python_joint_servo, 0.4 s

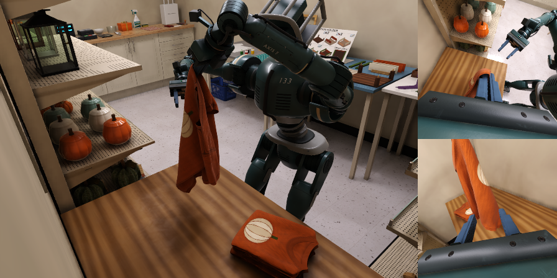R joints 98 82 -85 131 -70 27 -11, 432 -155 1145, 54 78 -30, 82 -57 0, 50. L joints 120 22 -80 55 134 -91 -41, 514 43 1319, 2 -69 -72, -100 -1 -2, 3. Torso joints 376. Base. Camera 997 690 1551, -54 -69 -49, -76 64 -6
right.servo_j([1.704, 1.425, -1.490, 2.287, -1.225, 0.463, -0.197])
right.gripper.move(0.050)
left.servo_j([2.093, 0.386, -1.388, 0.954, 2.341, -1.589, -0.713])
left.gripper.move(0.003)
torso.move(0.376)
base.move(0.000, 0.000, 0.000)

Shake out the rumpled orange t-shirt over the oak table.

right.servo_j([1.704, 1.426, -1.489, 2.288, -1.224, 0.463, -0.198])
left.servo_j([2.146, 0.290, -1.422, 0.843, 2.249, -1.710, -0.851])
left.gripper.move(0.000)
